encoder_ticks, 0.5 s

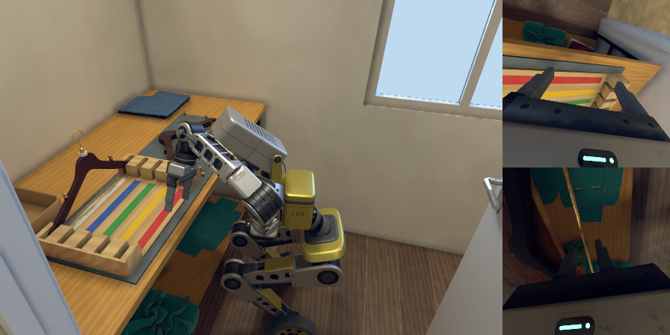R joints 22 45 -32 119 39 -98 -37, 413 -250 21, 26 -5 -96, -95 19 -27, 32. L joints 4 142 39 100 129 -110 22, 302 305 502, 19 35 -92, 12 92 37, 110. Torso joints 14. Base. Camera 6 1091 1166, 8 -83 -56, -99 -10 0
2301,2556,1678,3398,2491,935,1627,32,2098,3668,2490,3187,3517,796,2294,110,14,0,0,2048

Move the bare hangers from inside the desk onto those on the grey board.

2484,2522,1653,3254,2588,869,1566,97,2098,3668,2491,3185,3517,795,2293,110,13,0,0,2048
